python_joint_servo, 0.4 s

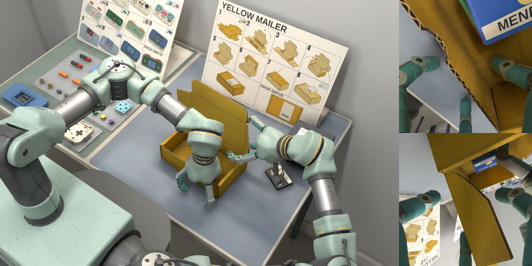R joints 63 49 -54 100 -91 74 80, 526 -125 128, 12 81 -57, -53 54 65, 79, tips 0 -45 146, 45 26 146, -39 23 146. L joints 88 1 -95 99 -120 102 60, 386 -84 20, -7 0 -100, 99 -9 -7, 77, tips 0 46 146, 41 -23 147, -41 -23 147. Torso joints 291. Base. Camera -108 -425 1015, 52 36 -78, 57 -82 0
right.servo_j([1.096, 0.857, -0.948, 1.740, -1.593, 1.297, 1.392])
right.gripper.move(0.079)
right.move_thumb(0.000, -0.045, 0.146)
right.move_index(0.045, 0.026, 0.146)
right.move_middle(-0.039, 0.023, 0.146)
left.servo_j([1.542, 0.023, -1.661, 1.721, -2.103, 1.782, 1.053])
left.gripper.move(0.077)
left.move_thumb(0.000, 0.046, 0.146)
left.move_index(0.041, -0.023, 0.147)
left.move_middle(-0.041, -0.023, 0.147)
torso.move(0.291)
base.move(0.000, 0.000, 0.000)

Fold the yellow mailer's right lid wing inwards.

right.servo_j([1.073, 0.980, -0.916, 1.666, -1.491, 1.391, 1.180])
right.gripper.move(0.075)
right.move_index(0.039, 0.023, 0.146)
right.move_middle(-0.040, 0.023, 0.147)
left.servo_j([1.525, 0.021, -1.669, 1.694, -2.086, 1.780, 1.026])
left.gripper.move(0.082)
left.move_thumb(0.000, 0.052, 0.148)
left.move_index(0.040, -0.024, 0.147)
left.move_middle(-0.041, -0.024, 0.147)
